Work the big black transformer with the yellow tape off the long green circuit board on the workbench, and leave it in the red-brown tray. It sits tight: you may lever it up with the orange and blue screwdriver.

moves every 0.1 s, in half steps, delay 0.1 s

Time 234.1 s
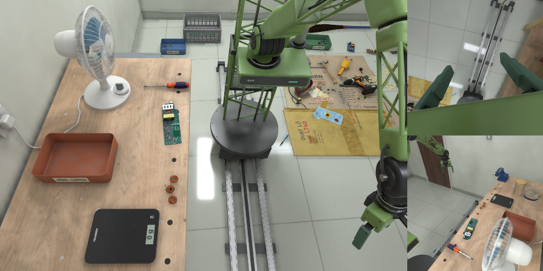C556 R620687294512596475414498449104e597561404

hold
B498500499
B493500498
B485499496
B477499494
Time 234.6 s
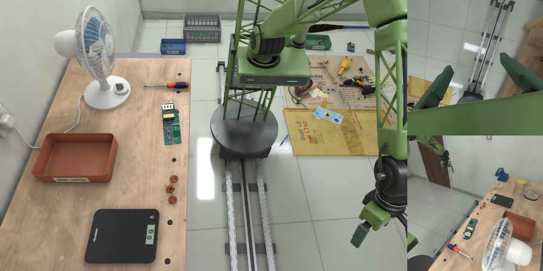C556 R619687295512596475414498449104e597561405

B470499491
B463498489
B457498487
B452497486
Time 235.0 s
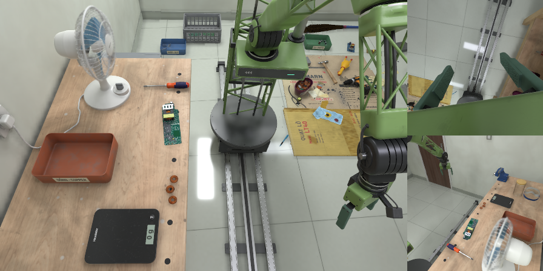C556 R611687309511596475412498452104e593561417

B447496485
B442495483
B439494482
B437493482
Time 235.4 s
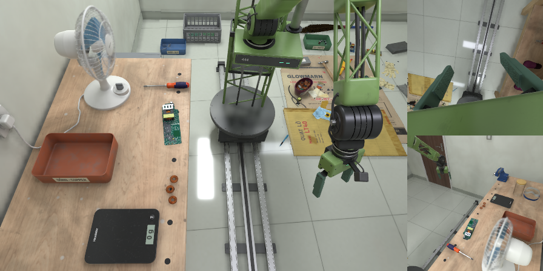C556 R600687332510596474410498456104e587561440

B435491481
B433490480
B433490480
B435489481
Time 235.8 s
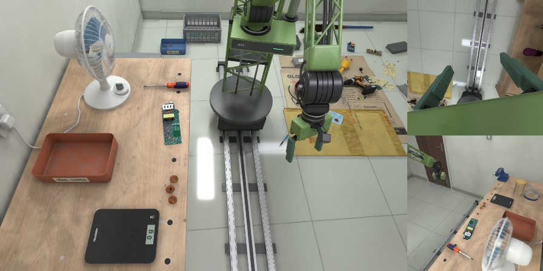C556 R585687360509596473408498462104e579561469

B436488482
B438487482
B442487482
B446488483
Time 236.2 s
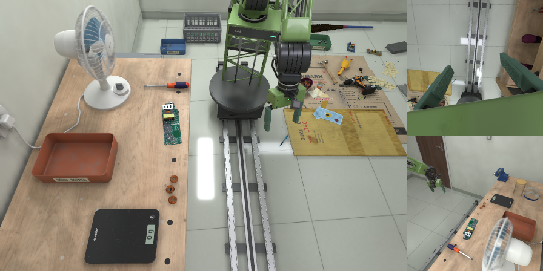C556 R571686389507596473406498467104e572561498

B451488485
B456488487
B462490489
B468491491
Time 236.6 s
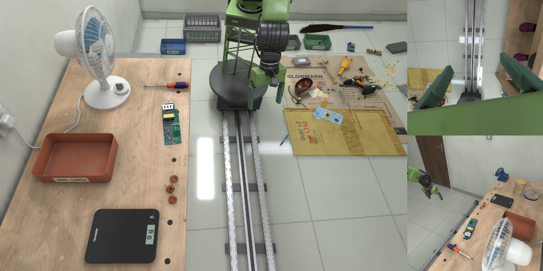C556 R560687411506596473404498471104e565561522

B475492492
B482495494
B489497496
hold
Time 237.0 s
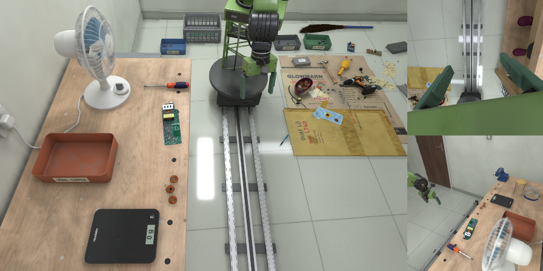C556 R555686422505596472404498473104e562561534

hold
hold
hold
hold
B497499501
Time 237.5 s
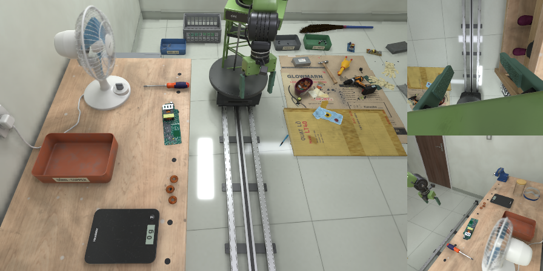C556 R554687423505596472404498473104e562561535

B490497504
B485495506
B488496505
hold
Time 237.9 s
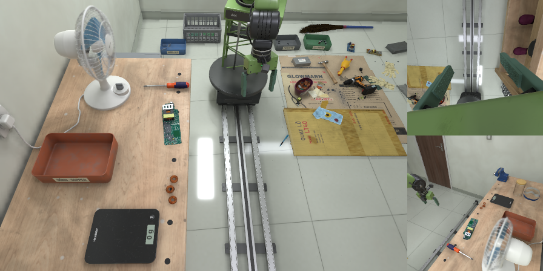C556 R557686426505596473404497472104e563561539

hold
hold
hold
hold
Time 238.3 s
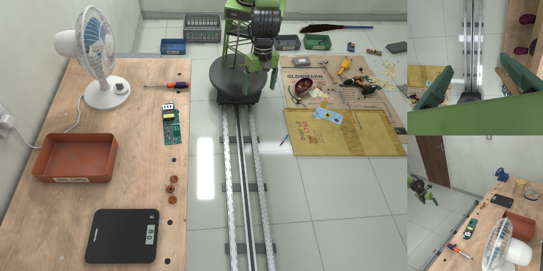C556 R557687427506596473404498472104e563561540

R497500501500502500460
R490502506496508495460
R481504510490514492460
R469506515488522489467
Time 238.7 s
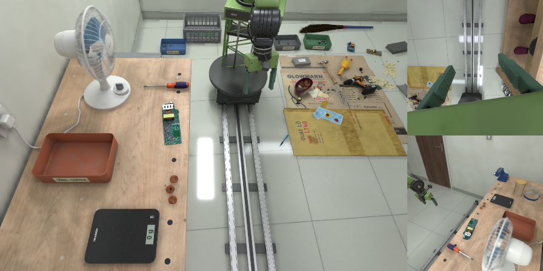C556 R557687428506596471403498475090e563560541

R464506516484526487500
R459504516482530488500
R462502516483530489500
R466502511483528489500
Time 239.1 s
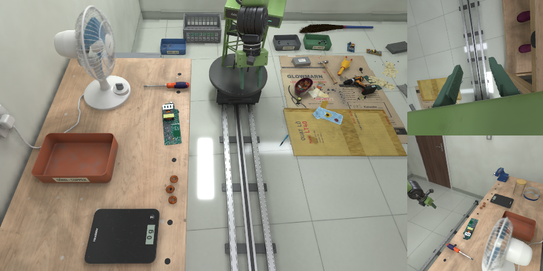C556 R549688431508591459400505493057e558557545

R468502508482526490500
R463502514485528494500
R453508522488532498500
R450512529491534500500
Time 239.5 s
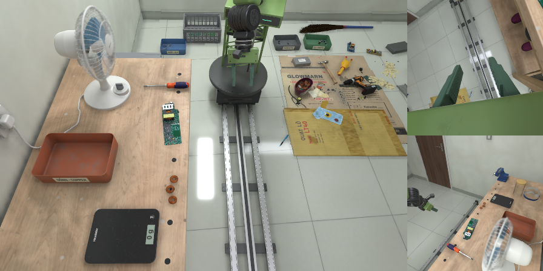C556 R541688434504585447402513514057e555554549

R446514532494536503500
R447512530494536503500
R449510527493534505500
R451508523491534504500
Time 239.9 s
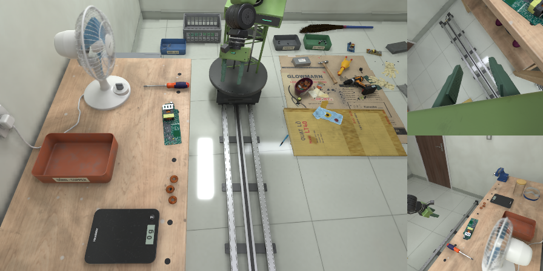C556 R530691440488581443409514538057e553553551

R454508521488534505500
R453506522490534506500
R452508526493534508500
R456508526498530508500
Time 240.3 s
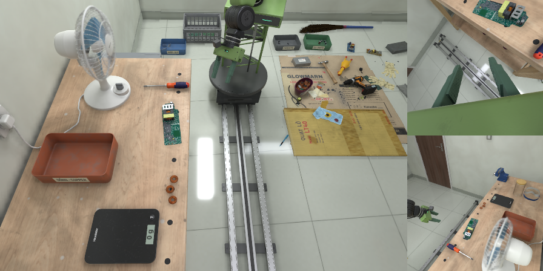C556 R519692445470576442421515560057e553553551

R466510525501524507500
R472508521501520507500
R473506520502520505500
R466506520501524507500
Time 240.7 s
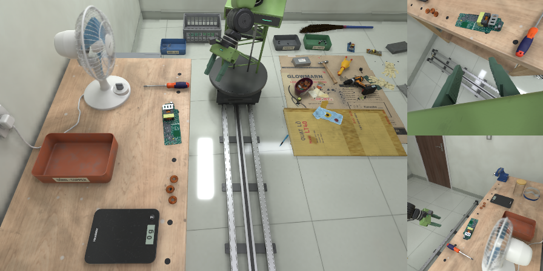C556 R511694450456573449433511574057e553554550

R459508525500530509500
R454508530500534509500
R453506531500534512500
R453506531502536513500
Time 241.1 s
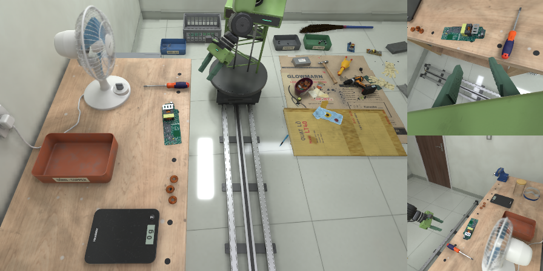C556 R502696456442571460450508586057e553556547

R456508531503536511500
R458508531502536508500
R459506532502534508500
R458518531504534509500
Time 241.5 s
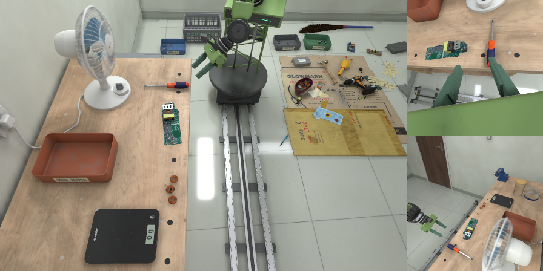C556 R492697463428566478475504597057e551561542

R456534531504534509500
R462548520503524506500
R474554511503512504500
R482550504
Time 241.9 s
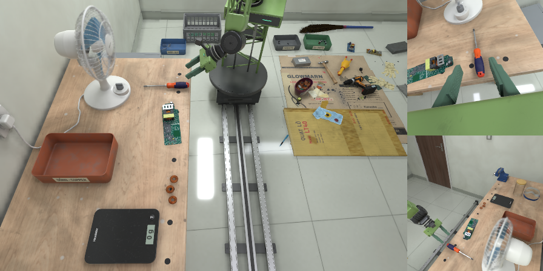C556 R483704469422562497497501600057e547569534

R489540499
R494524499
hold
hold
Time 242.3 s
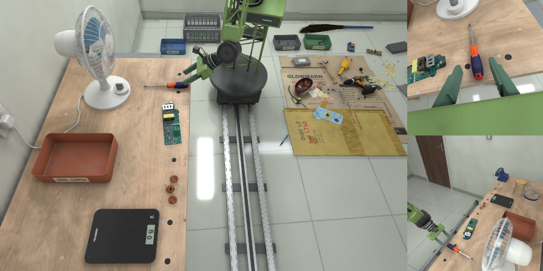C556 R480713469421562499499500600057e544575528

R499502502
R491510500
R483520498
R476532498
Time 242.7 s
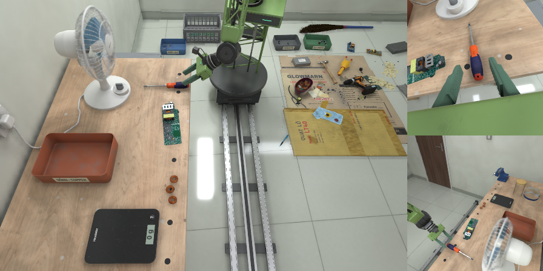C556 R479713469421562499499500600057e544576528

R474538497500500500484
R478534499
R484526500
R488520500
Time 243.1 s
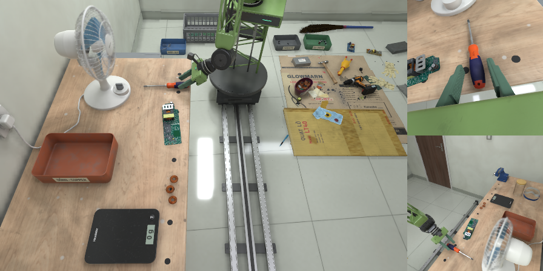C556 R474721469421562499499500600042e539581524

R494516499
R498510499
R500506500
hold
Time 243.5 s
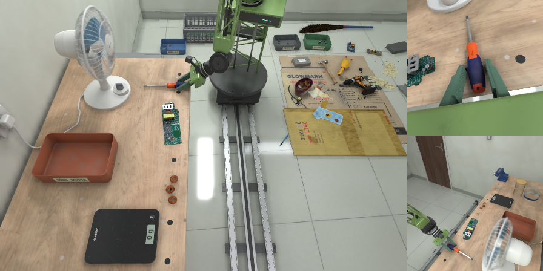C556 R472724469421562499499500600041e538584522

R500502500
R500500500500500500460
hold
R500500500
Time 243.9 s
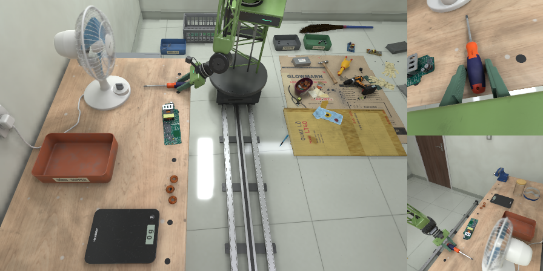C556 R472725469421562499499500600040e537584522

hold
hold
hold
hold
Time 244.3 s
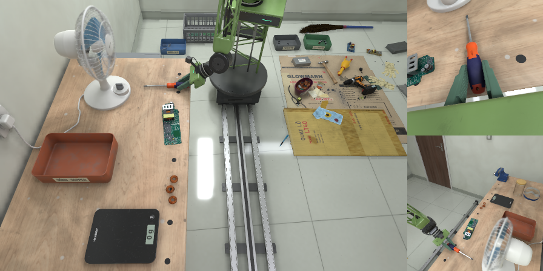C556 R472725469421562499499500600029e537584522

hold
R500474500
R505448496
R528438479501498498500
R552448455501496498500
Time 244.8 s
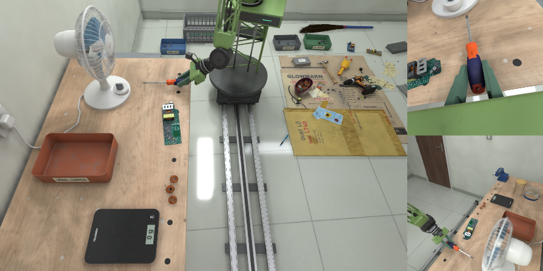C556 R473717468421562499499500600029e539580525

R569468440500494496500
R579486436500494496500
R581496432500494496500
R581498432500492496500
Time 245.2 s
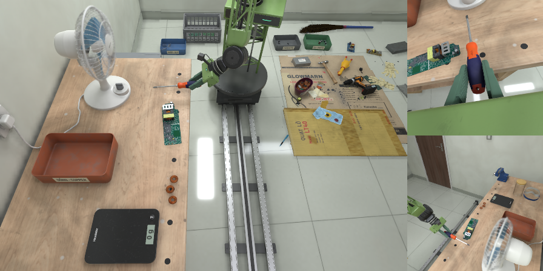C556 R489712455423564496495499600029e549577525

R578496433500492496500
R579496431500492496500
R579502431498492495500
R574508436498494495500
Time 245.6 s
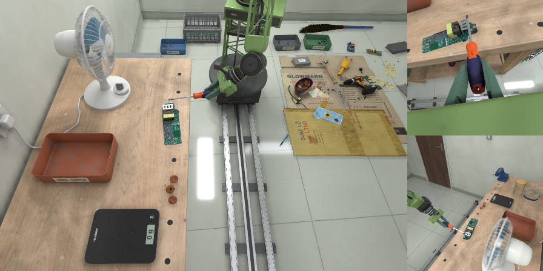C556 R507711440426567492489500599029e560581521

R548526451500496496500
R520540468501496498500
R500542484
R494530494
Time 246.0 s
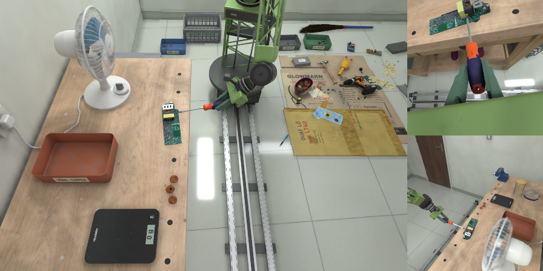C556 R515718430428569490486499599029e566587515

R493516501
hold
hold
hold
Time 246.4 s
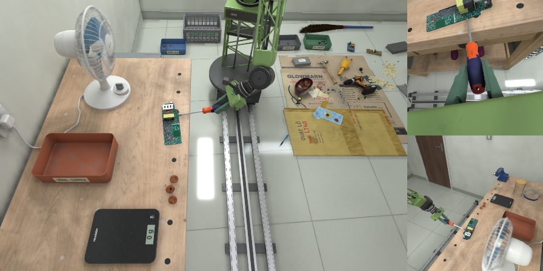C556 R515721430428569490486500599029e565590513

hold
R495500502
R488502500498500499500
R487504499
R489504499
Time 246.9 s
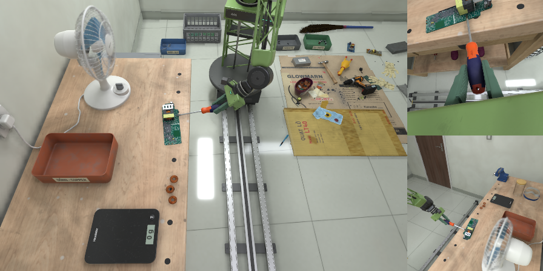C556 R513721430428569490486500599029e564590513

R492504498
R494504499
R494504499
R491502500
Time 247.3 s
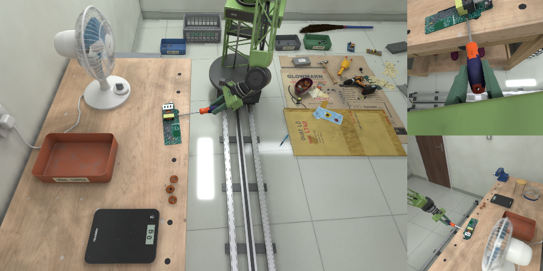C556 R511722430428569489486501599029e563591512

R489502499
R491500500503500499500
R496500500513498498500
R499498502523496496500
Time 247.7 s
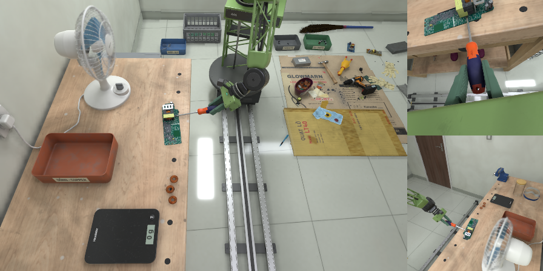C556 R509722430428569491486498599029e562591512

R501498503530496499500
R501498503535496499500
R500498504538496498500
R500498504538494501500
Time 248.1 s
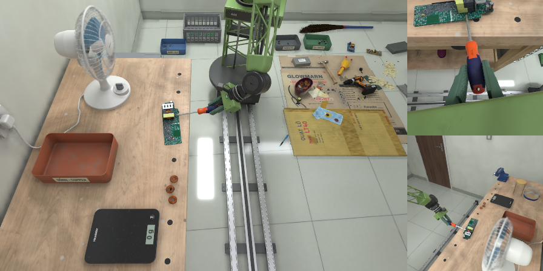C556 R509722430430571505483476596030e562595510

R500496504538494501500
R501498503538496501500
R498496504538496501500
R500498504538496501500
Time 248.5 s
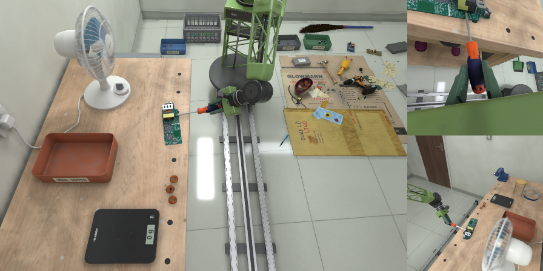C556 R509721431429567523480450584028e562602505

R498496504536496501500
R501496503534496500500
R499496502531496501500
R498496504530496500500
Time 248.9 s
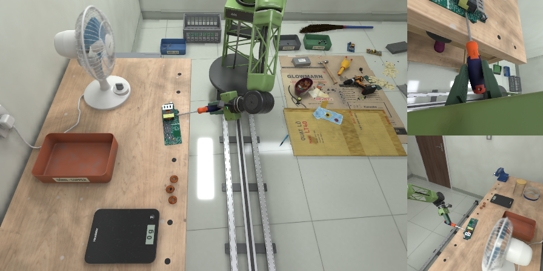C556 R509720432428558538478429567028e562611500

R498496504528498499500
R499498502523498499500
hold
R498500499
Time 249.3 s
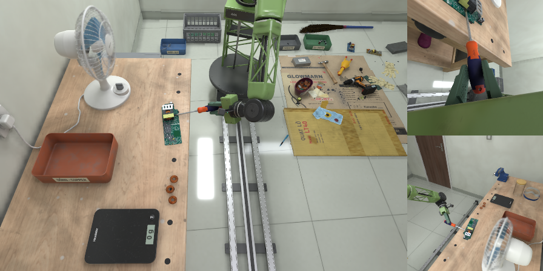C556 R509719433427550547477418552028e563618496

hold
R500500500501500498500
hold
hold
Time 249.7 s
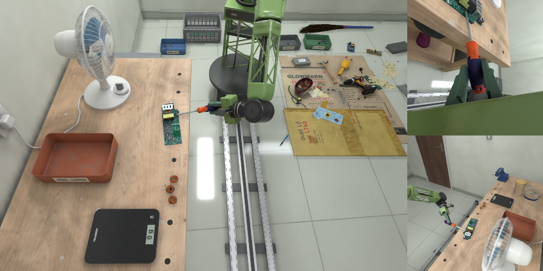C556 R509719433427550547477418552028e562619496

R513496501490502497500
R526492503481502497500
R532478504472504496500
R530470503466506495500
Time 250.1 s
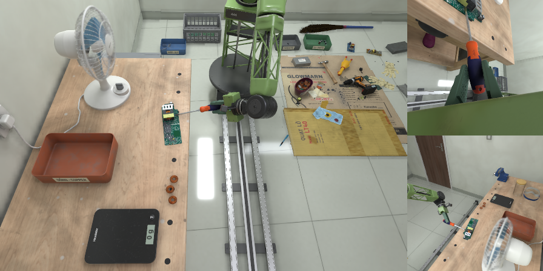C556 R513718433428555543477423560028e564615498

R521460503464506494500
R505458507464504494500
R478472524465506497500
R452486542466508500500
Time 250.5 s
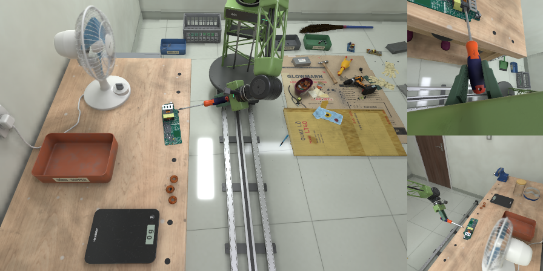C556 R515710435432567529477443579028e565599507

R434500553468510501500
R425506562469510503500
R421510564470510504500
R421510564470510504500
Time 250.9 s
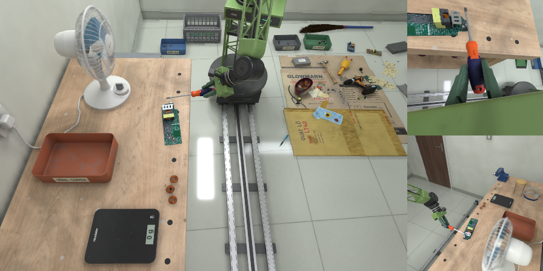C556 R500710447432572516484464592028e556585517

R421508564469510503500
R423508565469508503500
R424514563471508502500
R428522556471510502500
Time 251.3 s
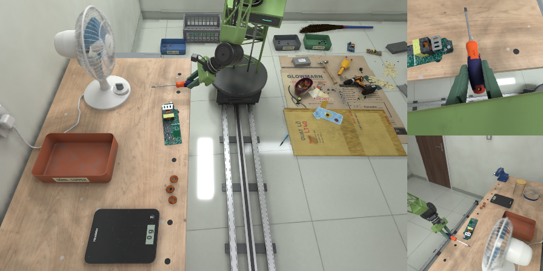C556 R483712461431573503491487599028e545576527

R447534542478508502500
R470544525488504500500
R488542509
R496534503499500502500
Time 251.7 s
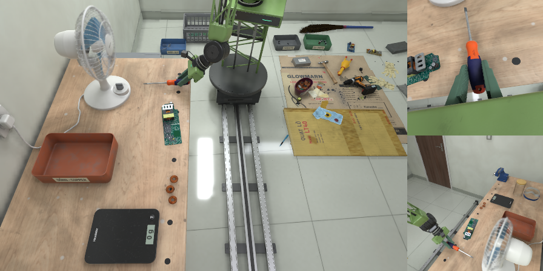C556 R473721469431572497496500600028e536576530

R500520500
R500510500499500502512
R499502502500500500500
hold
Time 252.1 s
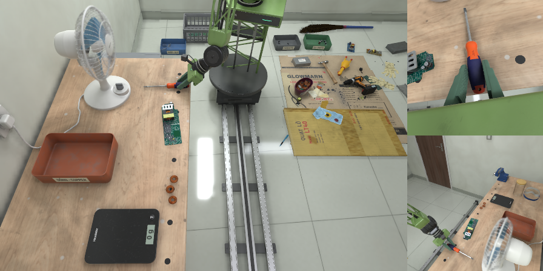C556 R473725469430571497496501600035e535579527

R500500500
hold
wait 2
R503474499
R505444498
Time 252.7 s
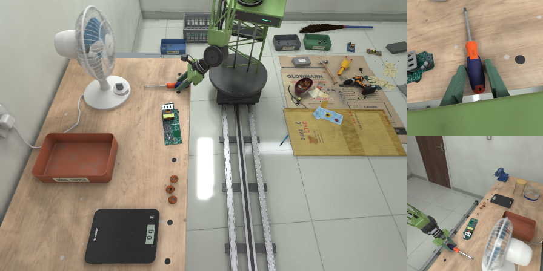C556 R473724469430572497496500600040e535579527

R507422495501494498500
R504424484501484494524
R497448476501476489500
R494478469502470488500
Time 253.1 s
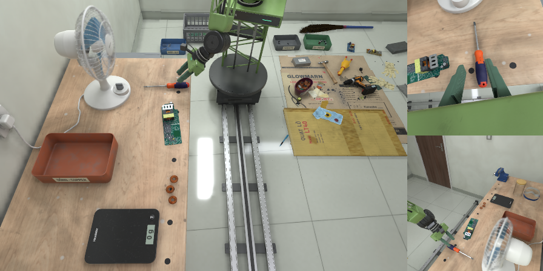C556 R474708467433574491488500599047e537570536

R492496464501466489500
R493496467500464491500
R492496468500464491500
R493496467500464491500
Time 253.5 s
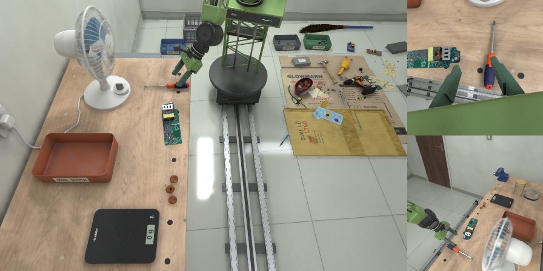C556 R472707459443579477463500593064e534566541

R493494467499466493500
R492492468498464495500
R493494467498464495500
R492496468497464496500
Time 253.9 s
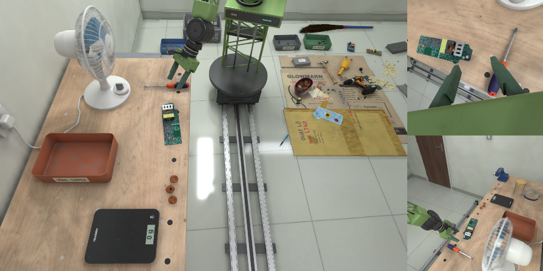C556 R471706452455581463439503579064e529565544

R496498470497464496500
R495496472497464496500
R494492469496464498500
R495492468494464499500
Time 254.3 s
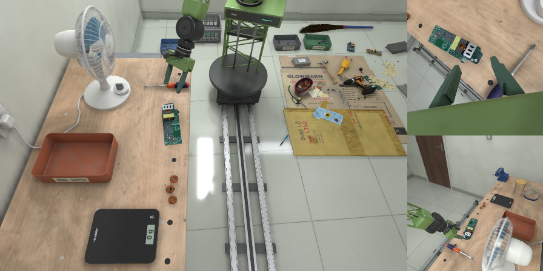C556 R470705446469582451420506560064e523566545

R492492468493466501500
R491490467492466502500
R493490467491464504500
R492490468489466503500
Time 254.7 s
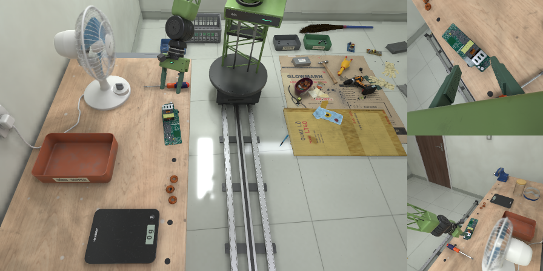C556 R469703438483578440407507536064e518568545

R494490469489466503500
R495492472491466504500
R494492474491466504500
R496496475491466504500
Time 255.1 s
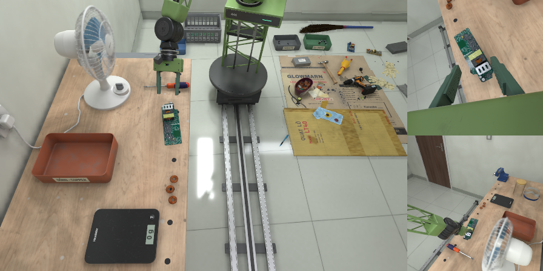C556 R467701432497574432401505510064e511572545

R498498471488466505500
R495506472487468507500
R496528475491476504500
R501546478495486502500
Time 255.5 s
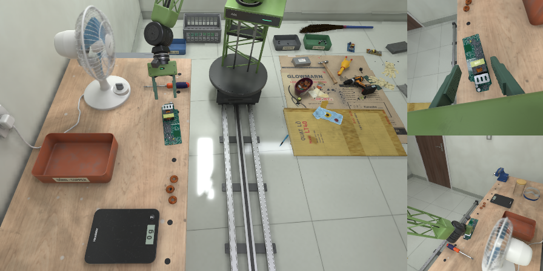C556 R466702426511568428401501485064e505578543

R502544483
R503532490
R502516496
hold
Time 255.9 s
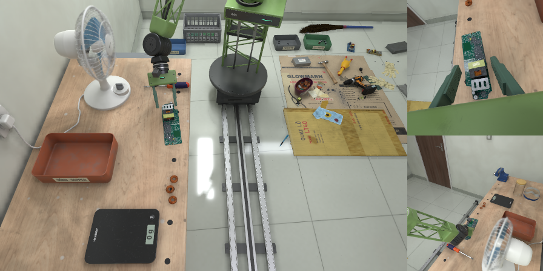C556 R467710423514567427402500481064e501585538

hold
hold
R502512496
R502524492
